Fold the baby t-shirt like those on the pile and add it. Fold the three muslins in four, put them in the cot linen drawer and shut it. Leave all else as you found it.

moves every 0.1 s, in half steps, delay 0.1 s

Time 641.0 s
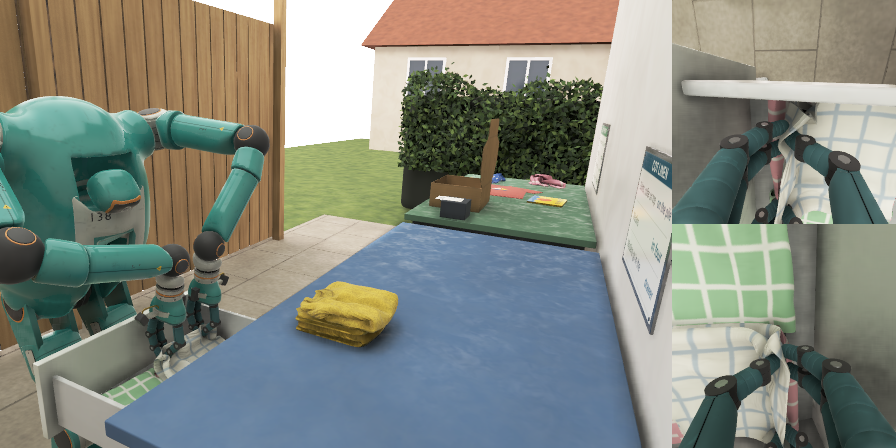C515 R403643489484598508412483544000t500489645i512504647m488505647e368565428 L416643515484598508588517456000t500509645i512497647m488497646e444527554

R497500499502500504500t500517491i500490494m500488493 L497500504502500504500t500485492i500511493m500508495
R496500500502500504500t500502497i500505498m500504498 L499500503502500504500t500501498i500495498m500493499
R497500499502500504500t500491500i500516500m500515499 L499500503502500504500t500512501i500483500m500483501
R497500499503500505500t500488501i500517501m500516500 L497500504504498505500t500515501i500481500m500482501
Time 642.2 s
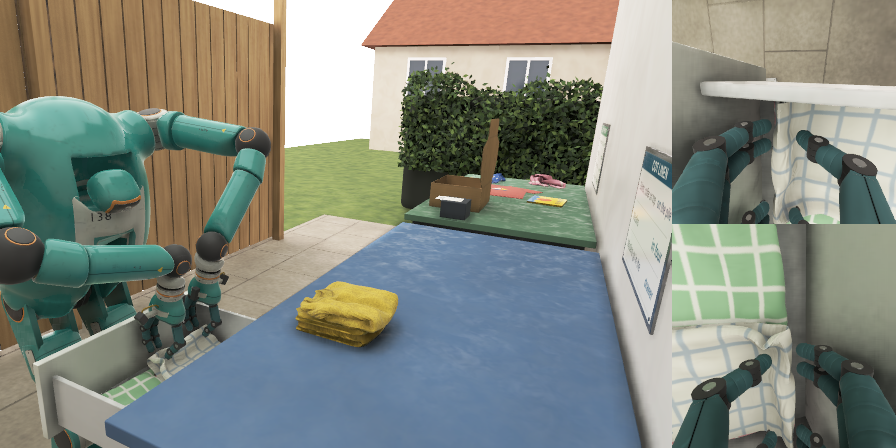C515 R402641490479597511413476543026t500478646i512521647m488521647e368564428 L414640516479597511587524457026t500522645i512479646m488479646e445527556

R502452499 L501450497497500495500
R504446498498500496500 L501444497
R504442498497500495500 L504444498498500496500
R504442498 L505442497498500496500e499446507
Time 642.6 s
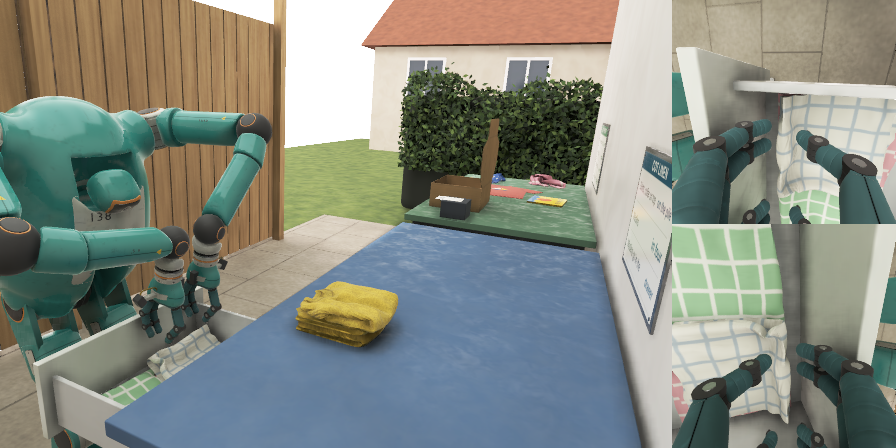C515 R402630490483598509412480544026t500478646i512521647m488521647e369559425 L415629516482598509588520456026t500522645i512479646m488479646e445517558

R505440497498500496500 L507440497497500495500
R502436490496500495500 L512438501497500495500
R498432483494500492500 L518434505497500493500
R491430471496500491500e489450468 L528434513497500493500
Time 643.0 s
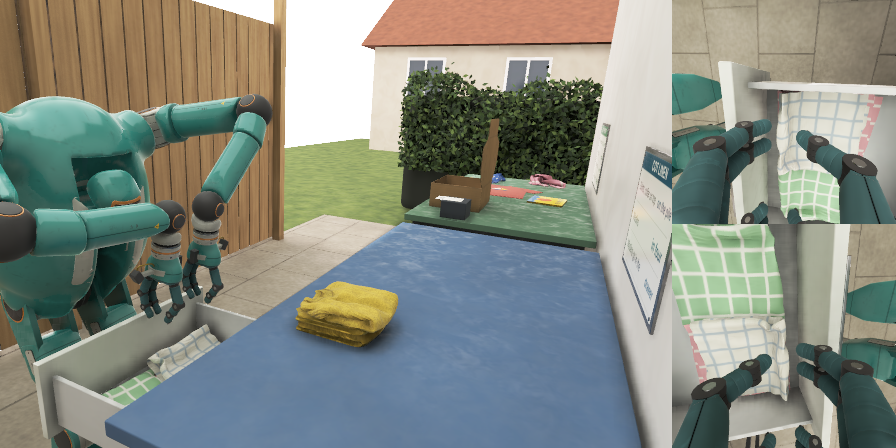C515 R403615487487599506411486544026t500478646i512521647m488521647e370551421 L418615516487599507589515456026t500522645i512479646m488479646e445504562

R485430459497500493500 L536432520496500491500
R484434452497500493500 L542434527496500491500
R483442451497500493500 L543440530497500493500
R481450451497500493500 L544446532497500495500
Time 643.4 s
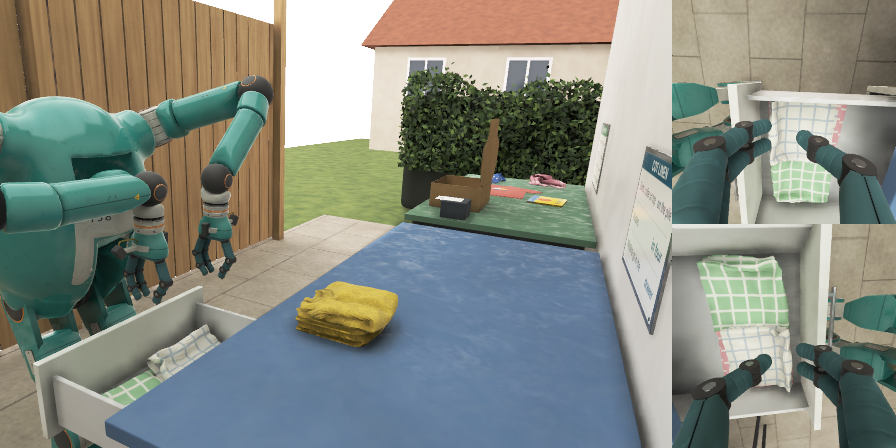C515 R400601477494600504411493544026t500478646i512521647m488521647e363540412 L427601521493600503589507456026t500522645i512479646m488479646e444493575

R480456450497500493500 L547450533497500495500
R478462444496500495500 L550454538497500495500
R478468444496500495500 L551460542499500494500
R482478453 L544470536499500494500e488480548
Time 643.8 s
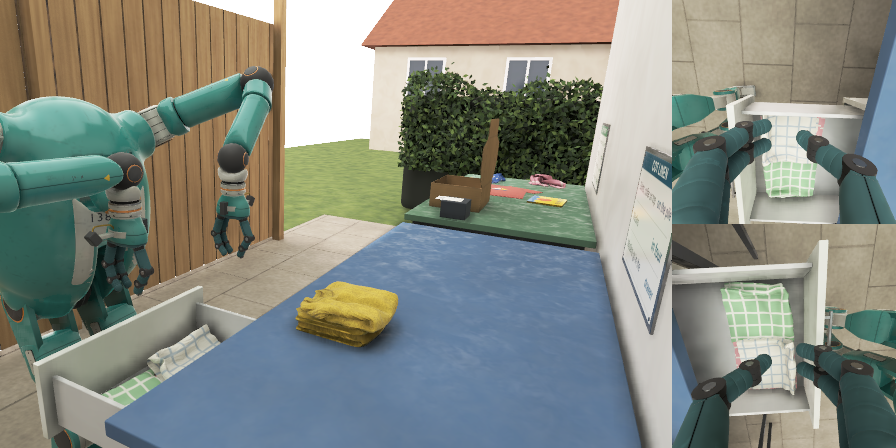C515 R395592465499600501411499545026t500478646i512521647m488521647e352533404 L438591530498600501589502455026t500522645i512479646m488479646e442488589

R485486465499500498500 L530480526
R490494480499500498500 L517490512499500498500
L506496504
hold
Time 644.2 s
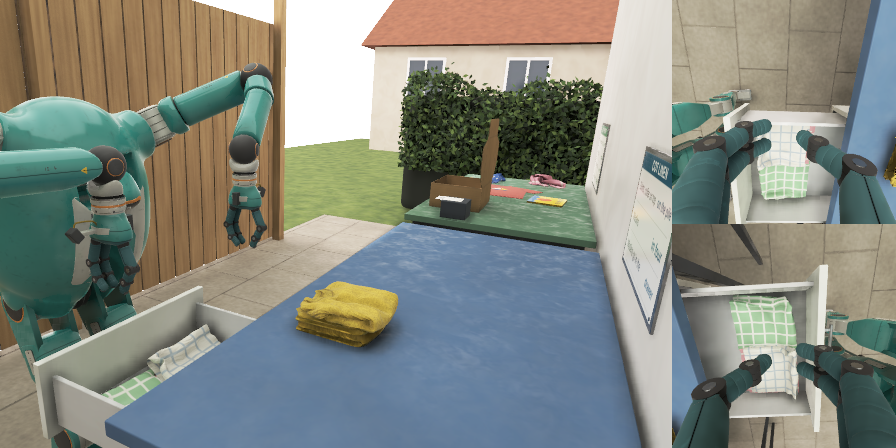C515 R393590461500600500410500545026t500478646i512521647m488521647e347530402 L443588533500600500589500455026t500522645i512479646m488479646e441486594

hold
L495506489500506500500t500505500i500496500m500495500
L488510479501516502500t500513500i500487500m500487500
L480518467501524502500t500521500i500479500m500479500
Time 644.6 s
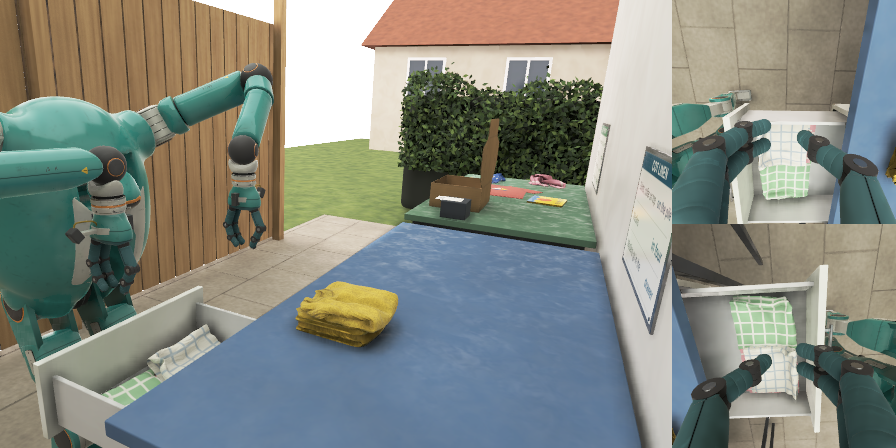C515 R393591461500600500410500545026t500478646i512521647m488521647e347530402 L441589531499600500587501450035t500527646i512475646m488474646e441487592

L475522461502530504500t500525500i500474500m500475500
L473526458500534504500t500521500i500479500m500479500
L474526459500534504500
L475526461500534504500
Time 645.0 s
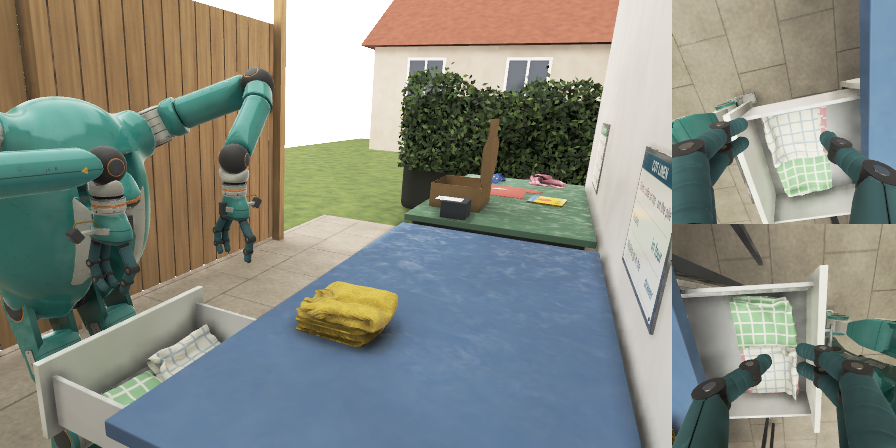C515 R393591461500600500411500545026t500478646i512521647m488521647e347530402 L436594522497600501572503431086t500552646i512449647m488449647e444491581

L476526463499534503500
L476528465499534503500
L477530467502532504500
L481530469502532504500e501524455
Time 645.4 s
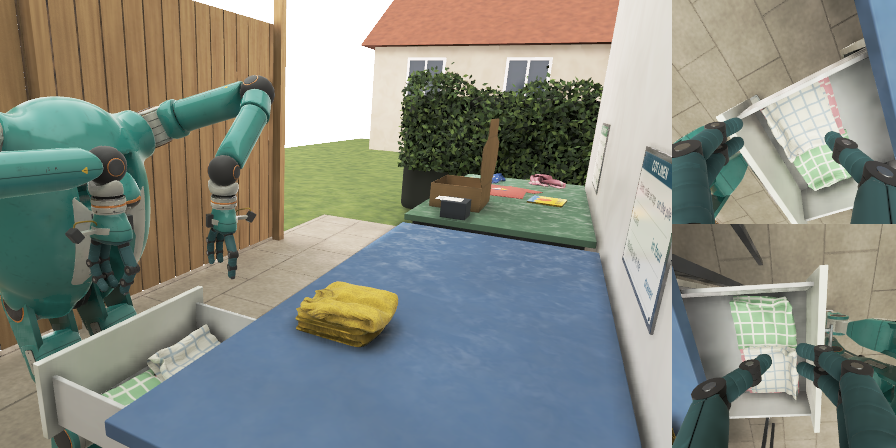C515 R393591461500600500411500545026t500478646i512521647m488521647e347530402 L431599515495600502555504416090t500554646i512447647m488447646e445495574

L482532471500534504500e499524461
L481532474499534503500
L482532477499532503500
L484534476500534504500
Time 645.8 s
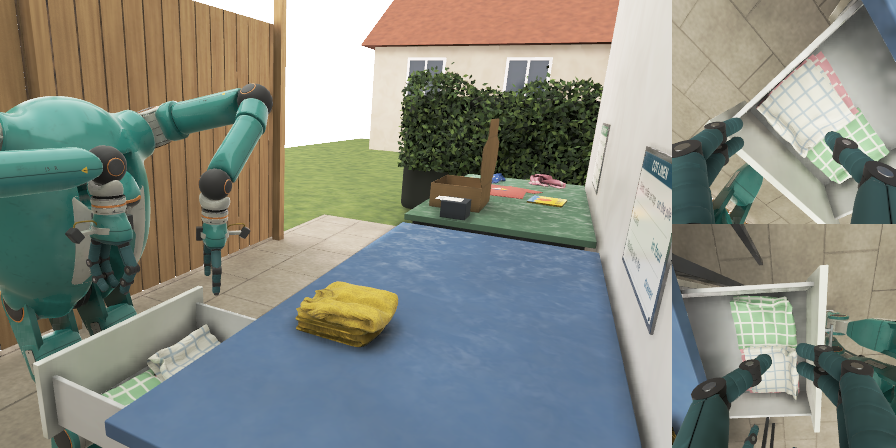C515 R393590461500600500411500545026t500478646i512521647m488521647e347530402 L426606509493600504532506405090t500554646i512447647m488447646e445501565

L485534478499534507500
L485536478499532507500
L485538478499532507500
L483538479499532507500
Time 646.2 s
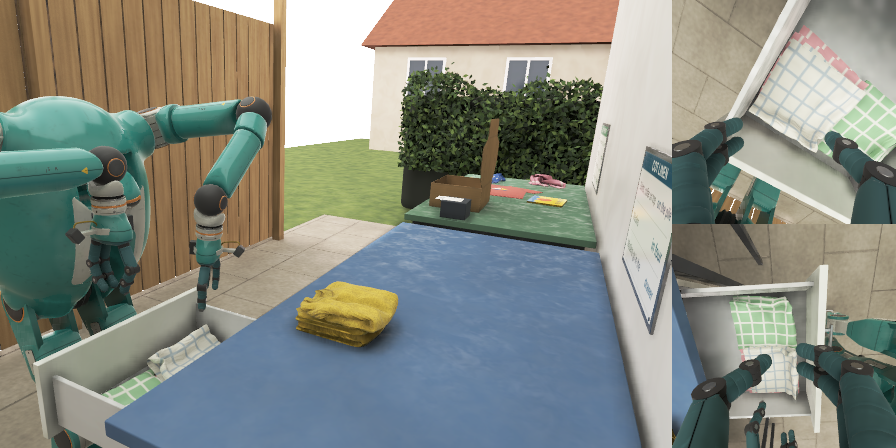C515 R393591461500600500411500545026t500478646i512521647m488521647e347530402 L422615504488599505503506400090t500554646i512447647m488447646e445512558

L484540481499532507500
L488542484497534508500
L489542487497534508500
L491544491499532507500
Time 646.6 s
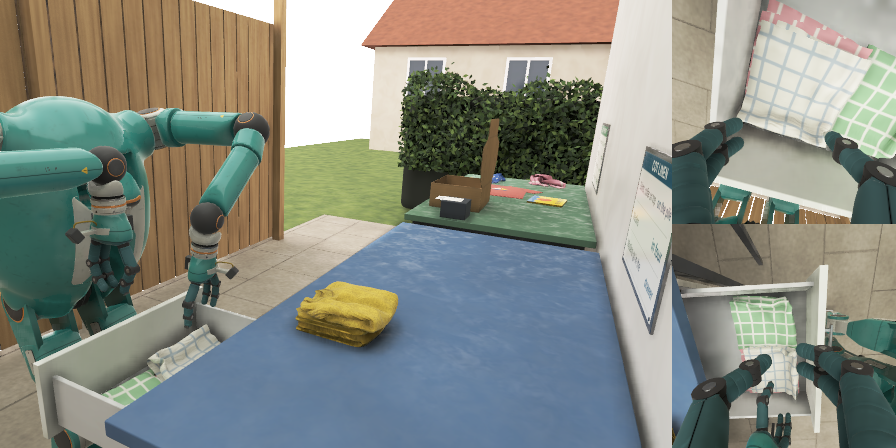C515 R393591461500600500411500545026t500478646i512521647m488521647e347530402 L420623500484598507481504402090t500554646i512447647m488447646e444519554

L490546494498532505500
L491550495498526505500
L495554498500518504500
L496558502499510503500
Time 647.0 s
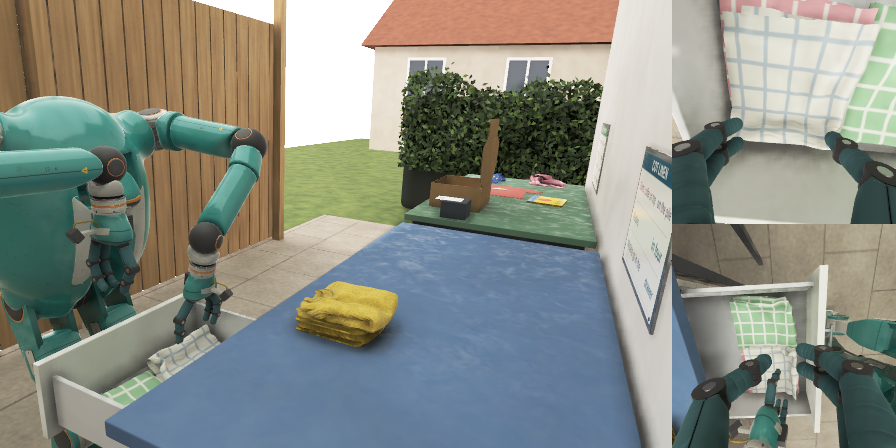C515 R393591461500600500411500545026t500478646i512521647m488521647e347530402 L418634499481598510460501408090t500554646i512447647m488447646e443529551

L495556503498506501500
L489544505499504503500
L487528506501504502500
L480516510
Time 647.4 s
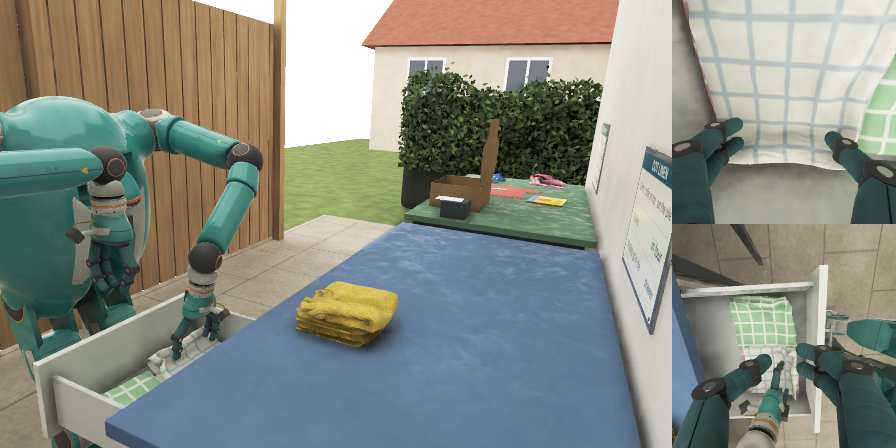C515 R393591461500600500411500545026t500478646i512521647m488521647e347530402 L415645500480597510456500410090t500554646i512447647m488447646e440539549

L471508514
L470506517e500492496
L472506516
L475508512
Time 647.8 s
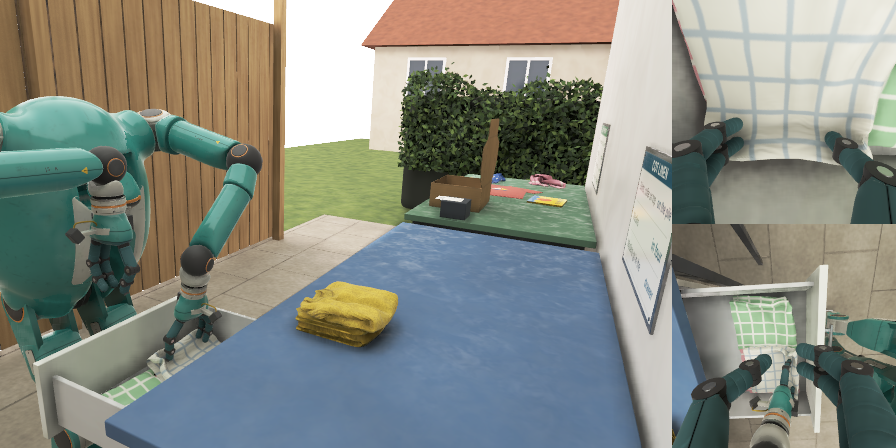C515 R393591461500600500411500545026t500478646i512521647m488521647e347530402 L409647503480597510455500410090t500554646i512447647m488447646e440539548

L480510510
L482512509
L484512508
L489510505
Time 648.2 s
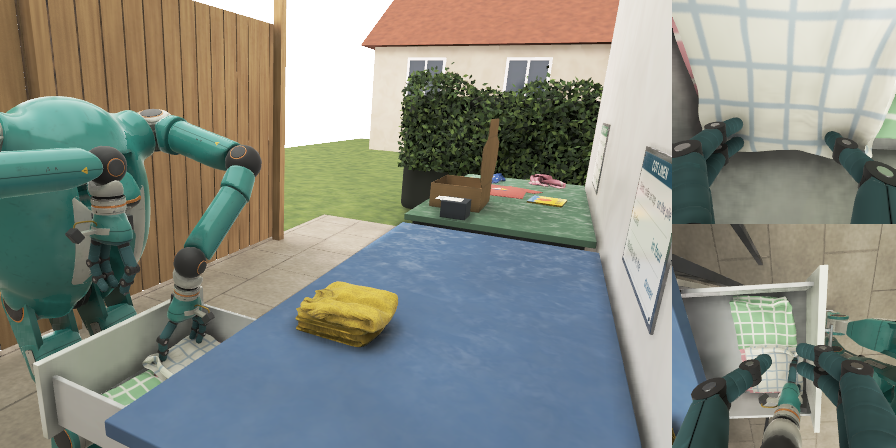C515 R393591461500600500411500545026t500478646i512521647m488521647e347530402 L405649505480597511456500410090t500554646i512447647m488447646e440540548

L493508503
hold
hold
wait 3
L500494500t500497500i500502500m500502500
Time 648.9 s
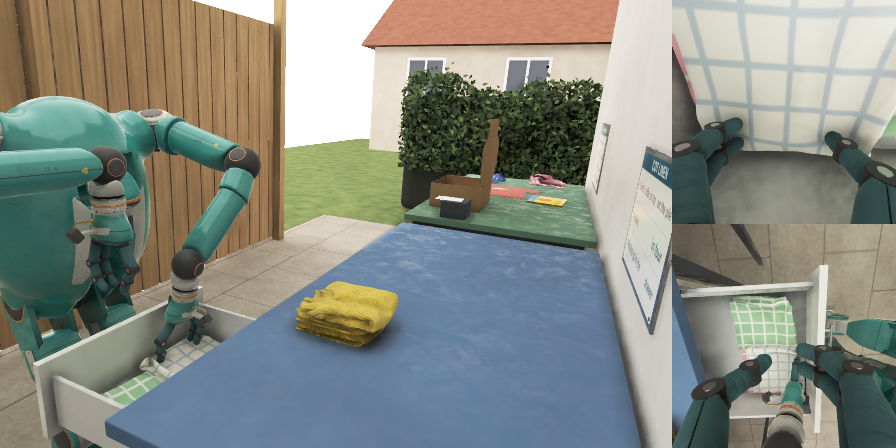C515 R393591461500600500411500545026t500478646i512521647m488521647e347530402 L404650506480597511455500410090t500554646i512447647m488447646e439541548

L502484499t500488500i500510500m500511500
L504472498t500487500i500512500m500512500
L504462498i500512500m500512500
L505456497499500498500i500512500m500512500
